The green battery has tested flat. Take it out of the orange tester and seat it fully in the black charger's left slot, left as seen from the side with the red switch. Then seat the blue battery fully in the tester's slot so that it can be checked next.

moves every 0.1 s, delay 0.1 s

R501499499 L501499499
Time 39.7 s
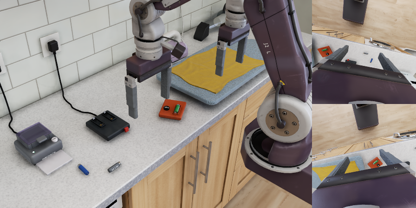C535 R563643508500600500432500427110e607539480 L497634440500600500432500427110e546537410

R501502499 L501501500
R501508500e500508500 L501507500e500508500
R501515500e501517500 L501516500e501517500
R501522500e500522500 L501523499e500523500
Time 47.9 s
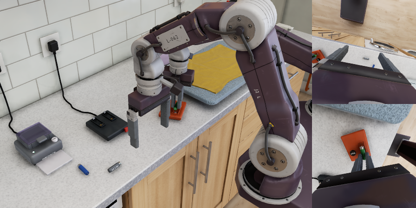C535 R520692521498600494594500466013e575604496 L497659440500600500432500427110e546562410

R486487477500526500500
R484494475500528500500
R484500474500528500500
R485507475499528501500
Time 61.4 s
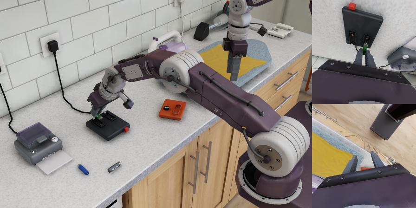C535 R570662528500600500504500400050e611565487 L446688506459583538431500427012e518607441

L501507499
L501505499
L502504498
L503504497
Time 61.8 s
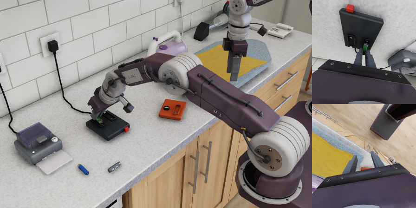C535 R570662528500600500504500400050e611565487 L446692506459583538431500427012e518609441

L503504498499500499500
L502504499498500498500
L501504499497500497500
L501504499497500496500
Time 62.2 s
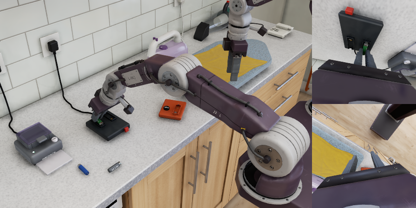C535 R570662528500600500504500400050e611565487 L446694505461584537431500427012e517612442

L501505499497500497500
L501505499498500497500
hold
L501501499
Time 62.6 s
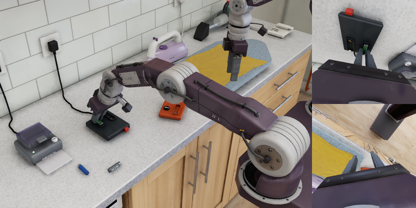C535 R570662528500600500504500400050e611565487 L446695505464587534431500428013e516617442

hold
hold
L501500499
L501499499500500500510
L501498499500500500507
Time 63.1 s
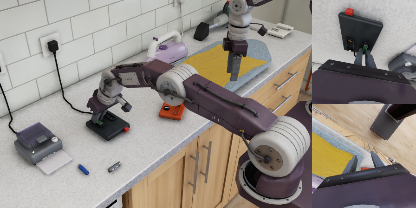C535 R570662528500600500504500400050e611565487 L446695505465587534431500428012e516618442

hold
hold
hold
L501494499
L501489499
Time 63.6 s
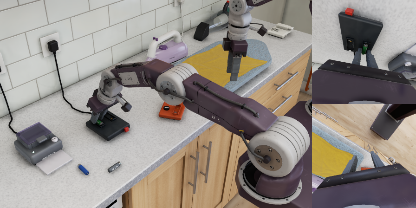C535 R570662528500600500504500400050e611565487 L446695505465587533431500428019e516617442

L501487499
L501489499
L501493499
hold
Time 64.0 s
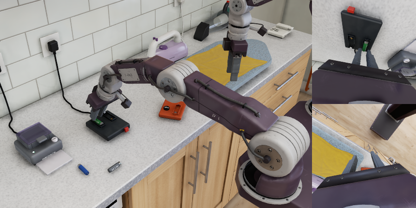C535 R570662528500600500504500400050e611565487 L446691505465587534431500428019e516615442

hold
L501499499500500500481
hold
hold
hold
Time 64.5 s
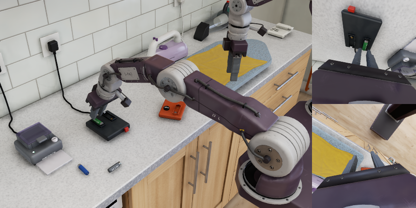C535 R570662528500600500504500400050e611565487 L446691505465588533431500428000e516615442

hold
L501500499
L501502499
L501505499
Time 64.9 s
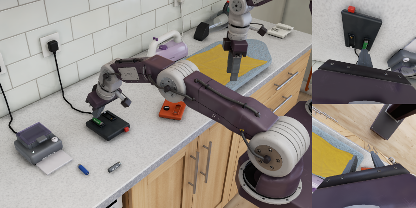C535 R570662528500600500504500400050e611565487 L446691505465588533431500428000e516615442

L501507499
L501507499
L501506499
hold
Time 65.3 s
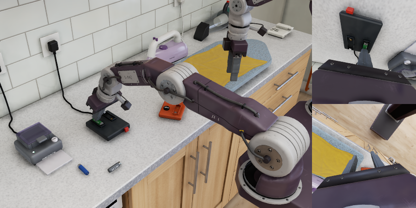C535 R570662528500600500504500400050e611565487 L446694505465587534431500428000e516617442

L502501499
hold
hold
L501496499500500500522
L501490496500500500532
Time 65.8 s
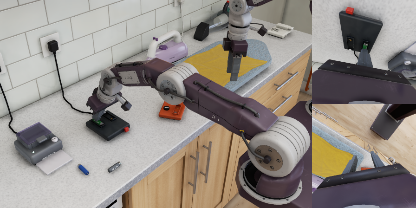C535 R570662527500600500504500400050e611565487 L446694505465587534431500427000e516617442

L500482486
L500479474
L499481461499501499500
L497486451499502499500
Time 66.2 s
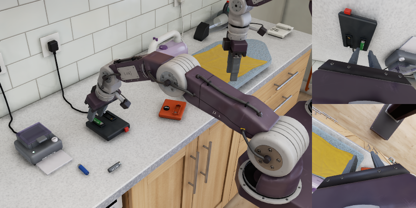C535 R570662528500600500504500400050e611565487 L445687498465587534431500428032e516604437

L496492446499502499500
L496497445499502499500
L496501445498502498500
L496504446
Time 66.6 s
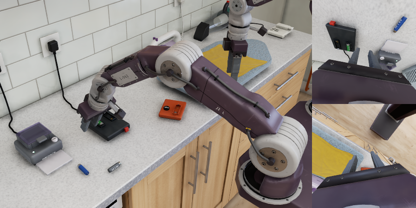C535 R570662527500600500504500400050e611565487 L443685479466588534429500429032e515594428

L497508448499501499500
L498511453499501499500
L498511465499501499500
L499509477
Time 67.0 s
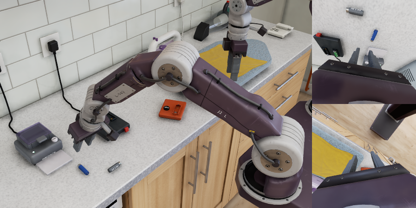C535 R570662527500600500504500400050e611565487 L441688456468589534428500431032e512591415

L501505489
hold
hold
hold
